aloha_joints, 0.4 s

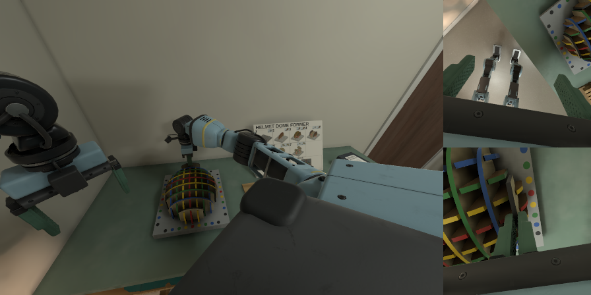R joints 88 36 -64 50 69 -92 -40, 615 -393 139, 0 -1 -100, 77 -63 0, 5. L joints 115 6 -78 86 -81 104 -98, 431 -31 358, 0 0 -100, 0 -100 0, 110. Torso joints 483. Base. Head -49 34. Camera 116 -67 623, 54 -62 -56, -75 -66 0
[2.015, 0.109, -1.353, 1.503, -1.414, 1.815, -1.709, 1.00, 1.530, 0.620, -1.121, 0.879, 1.203, -1.609, -0.691, 0.05, 0.483, 0.000, 0.000, 0.000, -0.851, 0.600]

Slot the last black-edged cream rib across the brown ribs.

[2.012, 0.110, -1.354, 1.503, -1.414, 1.813, -1.710, 1.00, 1.518, 0.616, -1.116, 0.874, 1.196, -1.600, -0.694, 0.00, 0.483, 0.000, 0.000, 0.000, -0.851, 0.601]
